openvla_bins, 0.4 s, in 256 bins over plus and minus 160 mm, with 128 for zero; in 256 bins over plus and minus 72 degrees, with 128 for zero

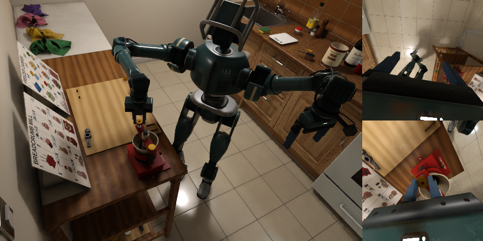R -183 2 1053, -11 70 70, 99 3 12, 28. L 395 67 780, -10 70 70, -94 16 -29, 110. Base. Camera 989, 10 -70 -71

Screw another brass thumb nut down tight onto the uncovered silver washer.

128 131 131 128 128 128 1 128 128 128 128 128 128 255 128 128 128
